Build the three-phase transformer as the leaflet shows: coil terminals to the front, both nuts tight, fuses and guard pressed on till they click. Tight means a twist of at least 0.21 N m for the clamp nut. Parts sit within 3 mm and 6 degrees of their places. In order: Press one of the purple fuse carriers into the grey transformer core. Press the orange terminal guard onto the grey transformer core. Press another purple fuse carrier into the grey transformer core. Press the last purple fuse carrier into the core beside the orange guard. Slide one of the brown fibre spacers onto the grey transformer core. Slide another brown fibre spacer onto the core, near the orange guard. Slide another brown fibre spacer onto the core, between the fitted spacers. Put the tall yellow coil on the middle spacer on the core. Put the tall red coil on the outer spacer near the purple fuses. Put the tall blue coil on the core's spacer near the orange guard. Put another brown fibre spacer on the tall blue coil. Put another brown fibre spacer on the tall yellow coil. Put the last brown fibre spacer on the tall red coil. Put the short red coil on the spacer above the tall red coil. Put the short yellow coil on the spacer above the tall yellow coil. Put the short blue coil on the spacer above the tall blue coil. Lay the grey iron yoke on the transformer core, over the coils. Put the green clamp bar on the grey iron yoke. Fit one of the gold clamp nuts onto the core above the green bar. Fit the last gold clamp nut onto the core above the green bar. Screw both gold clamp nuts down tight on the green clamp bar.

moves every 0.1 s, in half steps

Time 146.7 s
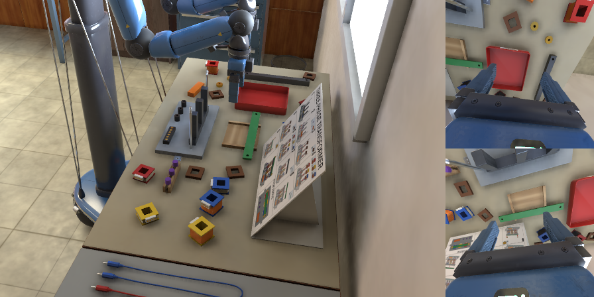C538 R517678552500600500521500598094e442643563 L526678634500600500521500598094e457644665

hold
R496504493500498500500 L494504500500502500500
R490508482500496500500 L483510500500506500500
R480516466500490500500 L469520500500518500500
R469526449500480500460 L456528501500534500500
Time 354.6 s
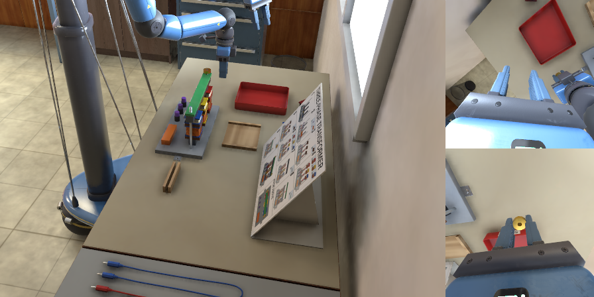C538 R508705635501600501505499600026e445636588 L543660653525597495419518444042e455630672

R520468421499422501500
R516472425497420500500
R515472429499420499500
R512472432500420500500
R510472434497422500500
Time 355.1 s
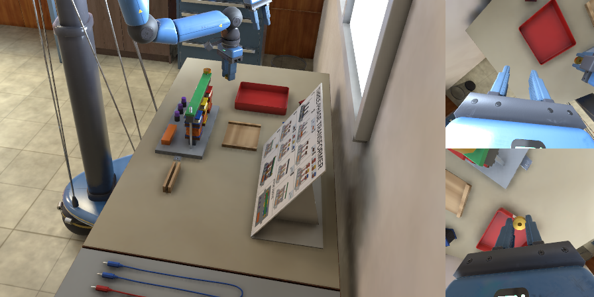C538 R513697615500600501435499576026e441637581 L543660653525597495419518444042e455630672

R509474435497422500500
R509474438500420500500
R509474438500420500500
R507472436499420499500
R507472436499420499500
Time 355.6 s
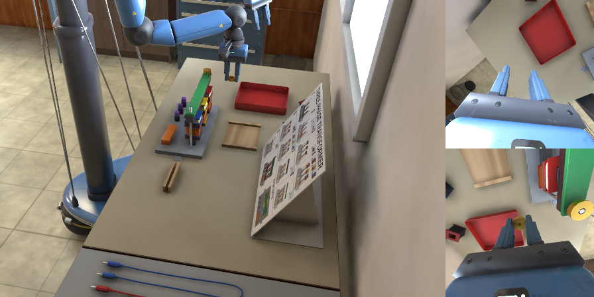C538 R515690597500600501401500511026e438638577 L543660652525597495419518444042e455630672

R507472436497422500500
R507470434499422501500
R509468432500420500500
R509468429500420500500
R510468422499420499500
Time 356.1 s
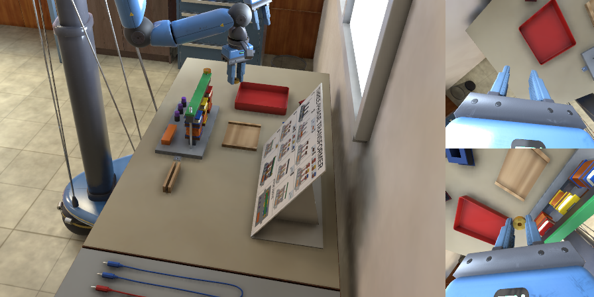C538 R518682578500600501420500440026e439638574 L543660652525597495419518444042e455630672

R512466415499424499500
R512468418497434500500
R512474429499448501500
R510482448500468500500
R507490465500486500500
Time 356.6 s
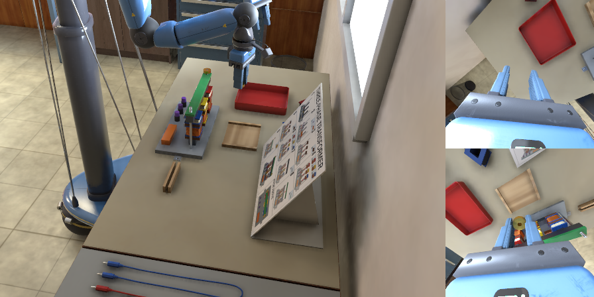C538 R521675560500600501456501410026e444637571 L544660652525597495419518444042e455630672

R504494482
hold
hold
R499500501
hold
hold
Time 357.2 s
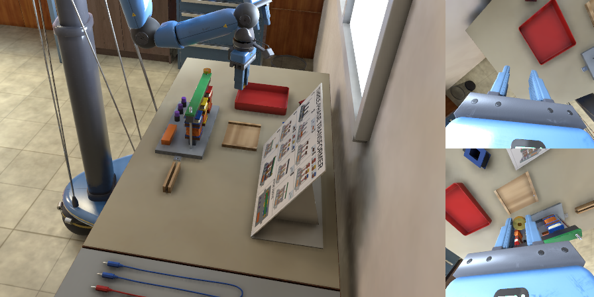C538 R521674558500600500457500410026e445637570 L543660652525597495419518444042e455630672

B497500496
B490501482
B480503464
B472504450
B468504443
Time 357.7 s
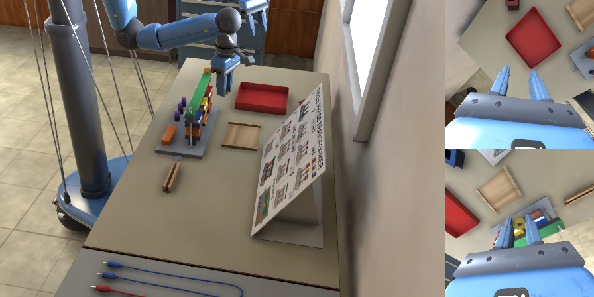C538 R503675545499600500446500416026e432637567 L537661636524597492413518454042e451630667

B469504443
B474504452
B482503467
L511506506499500501500 B492501485
hold
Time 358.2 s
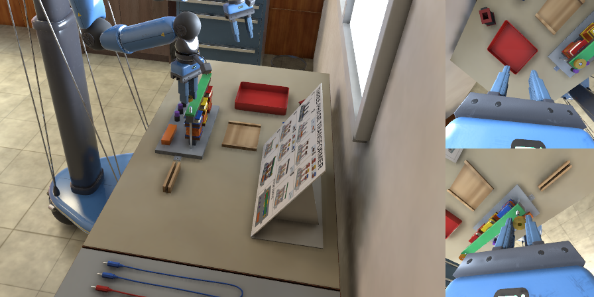C538 R481674534500600501436501423026e410637564 L525660620524596489408519465042e445630660

hold
hold
hold
hold
hold
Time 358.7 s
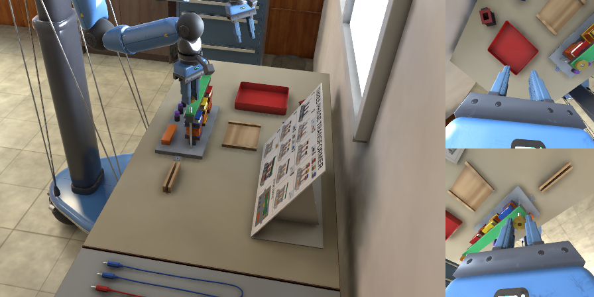C538 R481674533500600501436500423026e411637564 L526660619523597489408518465042e445630660

L500500500
hold
hold
R503508500
R500514500
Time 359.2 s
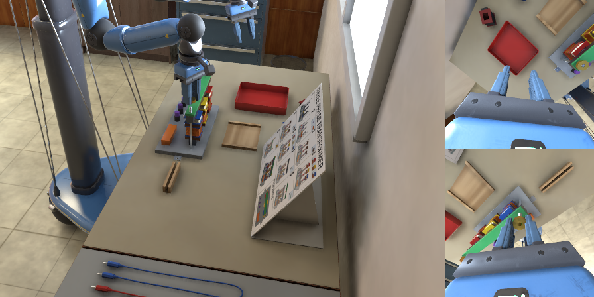C538 R482676534499600501436500423026e411637564 L527661619523597489408518465042e445630660

R500514500
R499514501499500499500
R501520501
R501522501
R500514500
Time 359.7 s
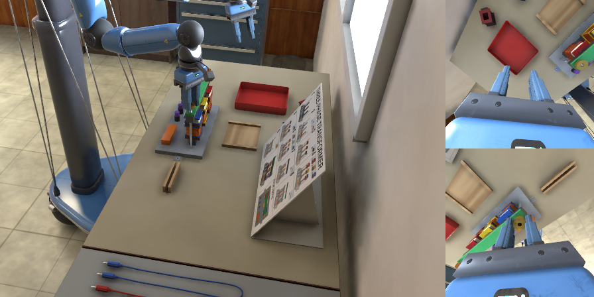C538 R482681534500600500436500423026e410637564 L526660619523597489408518465042e445630660

hold
hold
hold
R501506501
R501514501
hold
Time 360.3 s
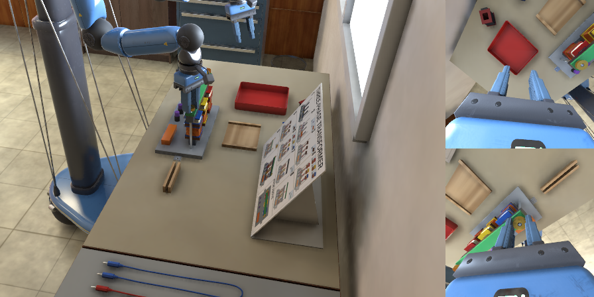C538 R482682534500600500436500423026e409637564 L526660619523597489408518465042e445630660

R503504500
hold
hold
L493506493
L480510486501500501500
L465518476503498506500
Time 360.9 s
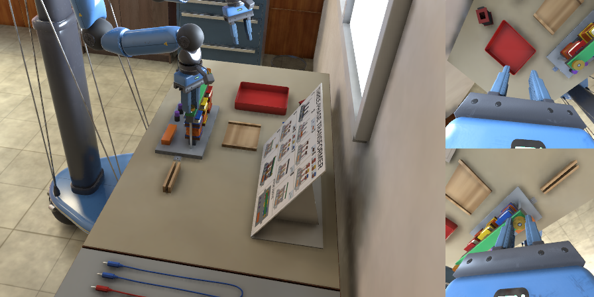C538 R482682534500600500436500423026e409637564 L523662617523597489408518465042e444631660

L454524467504494510500
L439532459504492516500
L427536452506490520500
L422538450508488520500
L425538450508488520500
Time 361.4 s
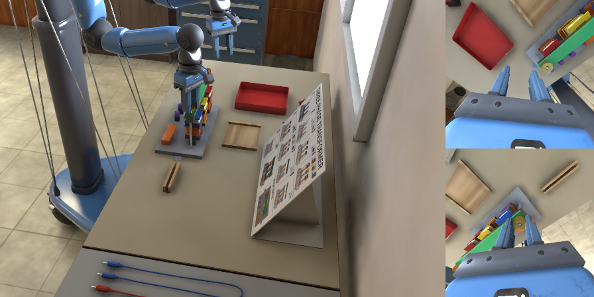C538 R482682534500600500436500423026e410637564 L504671605508600497410506457042e439631656

L435534454506490517500
L446526463504494513500
L462520476
L476514484501498504500
L489508491
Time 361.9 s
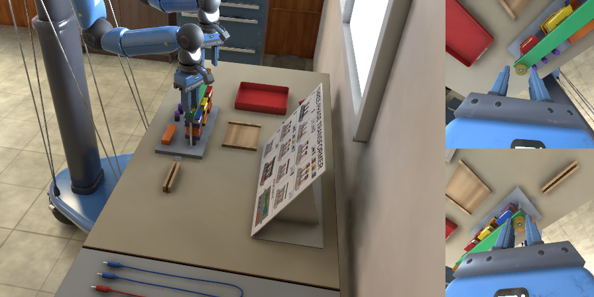C538 R482682534500600500436500423026e410637564 L493677597500600500412500453042e436631652

hold
hold
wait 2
L501510499
L500520497
L500524497
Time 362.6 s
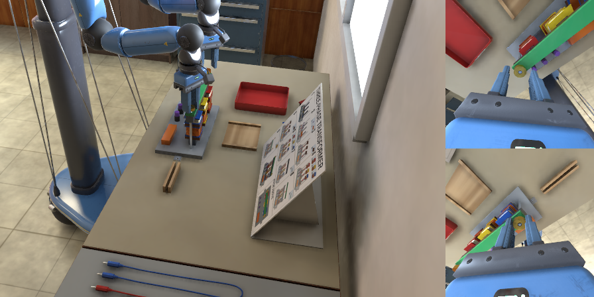C538 R482682534500600500436500423026e410637564 L492679597500600500412500453042e436631652

L501520499
L501512499
hold
hold
hold
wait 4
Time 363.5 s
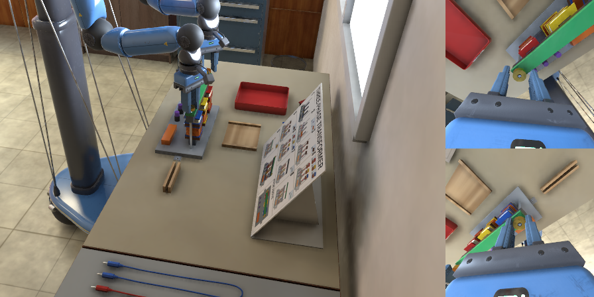C538 R482682534500600500436500423026e410637564 L492682596500600500412500453042e436631652

R504504501500550500500 L503502500500500500460
R504504501500598500500 L501502499500508500460
R504504501501616499500 L501500499500550500460
R503504500500618497500 L503500500499594499500
R503504500499618499500 L503500500499612499461
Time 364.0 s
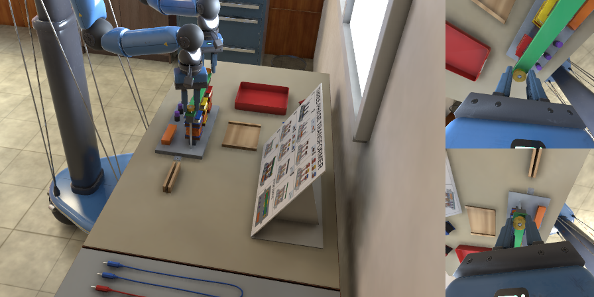C538 R482683534500600500400500492026e409637564 L493682596500600500401500488027e436631652

R503504500500618500500 L501502501500614500500
R503504500500618500500 L501502501500616500500
R503504500500618500500 L504502501500618500500
R503504500499618499500 L504502501500616500500
R503504500499620499500 L506502500500616500500
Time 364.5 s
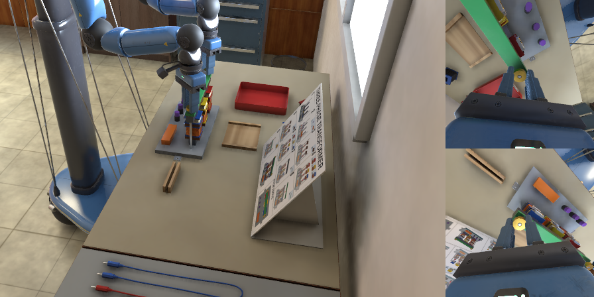C538 R482683534500600499449501586025e409637564 L492682596499600499445500583027e436631652

R503504500500620500500 L506502500500616500500
R503504500500618500500 L506500500499616499500
R501504501500618500500 L507500499499618499500
R501504501500618500500 L506500497500618500500
R501504501500618500500 L506500497497616500500
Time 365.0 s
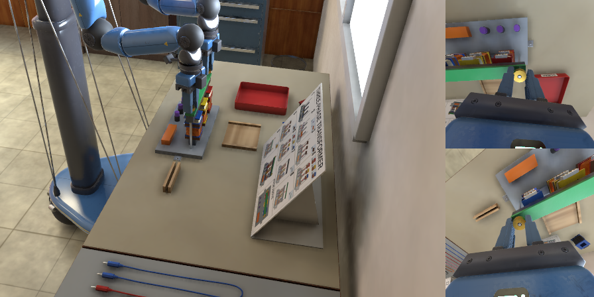C538 R482683534500600499555501584025e410637564 L492682597499600501550500587027e436631652

R501504501500618500500 L504502496497616500500
R503504503500618500500 L504500496497616500500
R503504503500618500500 L504500496497618500500
R503504503501618499500 L503500494497618500500
R503504503500618497500 L503500494497616500500
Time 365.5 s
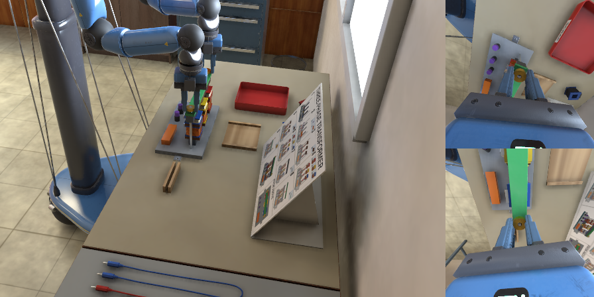C538 R482683533499600500599501488025e410637564 L492682597499600501600501494027e436631652

R503504503499618499500 L501500493499618501500
R504504501500618500500 L500500494499618501500
R504504501501618499500 L500500494499616501500
R504504501500618497500 L500500494499618501500
R504504501500618497500 L499500496497618503500
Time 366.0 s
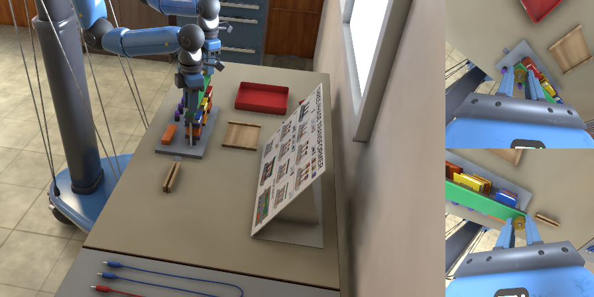C538 R482683534499600500533500406025e410637564 L493682597501600501539501408027e436631652

R504504501499610499515 L499500496499616501500
R504504501499568499514 L499500496499616501500
R504504501500524497500 L499500499499610501515
L499500499499568501512
R500502500 L500500500500524500500
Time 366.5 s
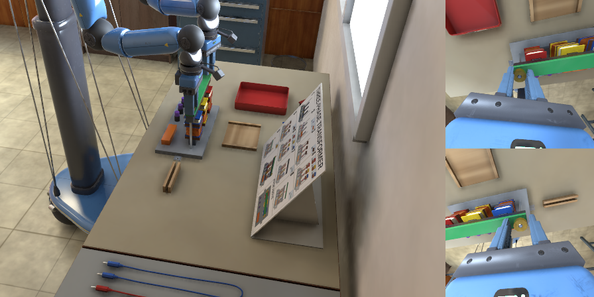C538 R482683534500600500481500402039e410637564 L493682596500600500447500415032e436631652

hold
hold
hold
hold
hold
hold
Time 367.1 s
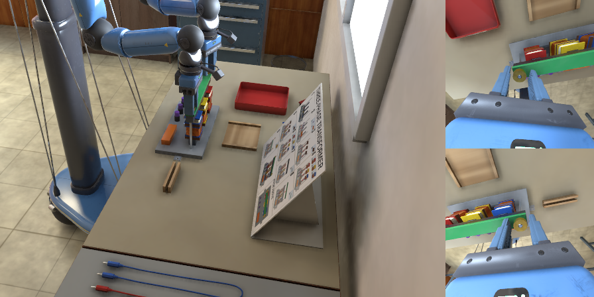C538 R482683534500600500481500402039e409637564 L493682596501600500446501416039e436631652

hold
hold
R497500500
hold
hold
hold
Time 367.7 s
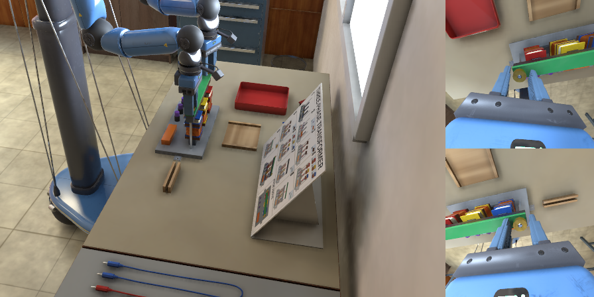C538 R482683534500600500481500402039e409637564 L493682596501600500446501416039e436631652

R500500500500452500500 L499500499499450501500
R500498500500402500500 L499500499499400501500
R500498500500384500500 L499500501500384500500
R500498500500382500500 L499500501500384500500
R500498500500382500500 L500498500500382500500
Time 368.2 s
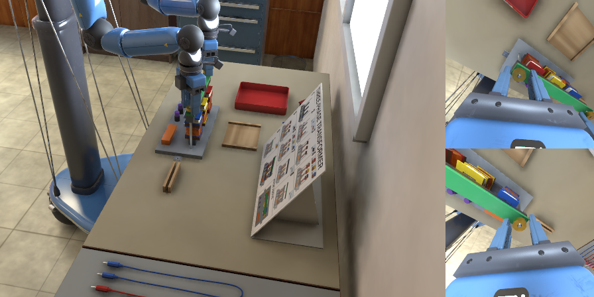C538 R482683534500600500567500426039e409637564 L493683596500600500535500406039e436631652

R500498500500382500500 L500498500500382500500
R500500500500382500500 L500500500500384500500
R500500500500384500500 L500500500500384500500
R500498500500384500500 L500498500500382500500
R500498500500382500500 L499498501500382500500
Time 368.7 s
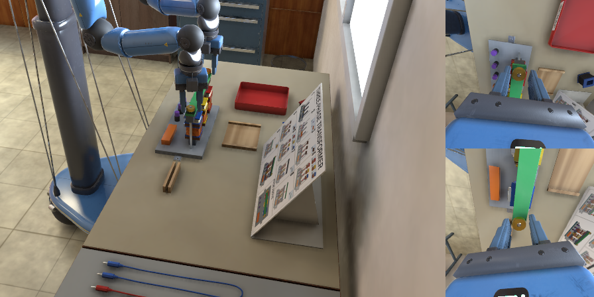C538 R482683534500600500596500527039e409637564 L493682596500600500600500490039e436631652

R499498501500382500500 L499500501500382500500
R499498501500384500500 L499500501500382500500
R500498500500384500500 L500500500499384499500
R500500500500382500500 L500500500499384499500
R500500500500382500500 L500498500500382500500
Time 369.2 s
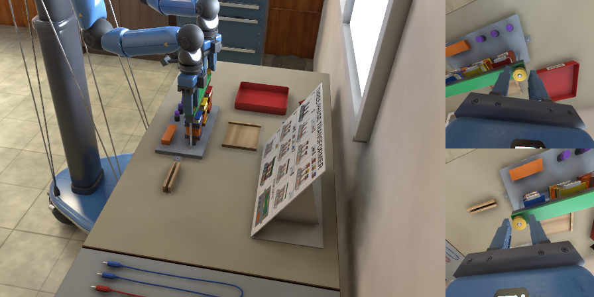C538 R482683534500600500518500598039e409637564 L493682597501600500553499585039e436632653

R500498500500384500500 L500498500500382500500
R500498500500384500500 L499500499500382500500
R500498500500382500500 L497500500500382500500
R499498499500382500500 L499498501500384500500
R499498499500382500500 L499498501500384500500
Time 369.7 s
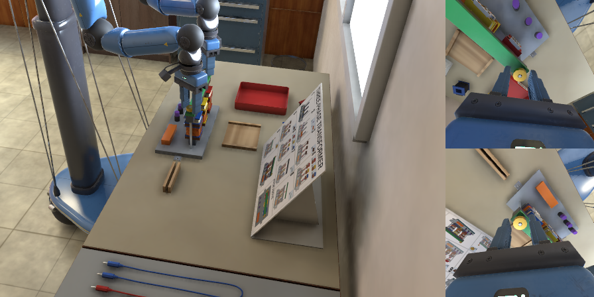C538 R482683533500600500419500559039e410637564 L492682597500600501447499585039e436631652

R500498500500382500500 L500500500499382499500
R500500500500384500500 L500500500499382499500
R499500501500384500500 L500500500500384500500
R499498501500390500500 L500498500499390501500
R500498500500432500500 L500498500500432500500
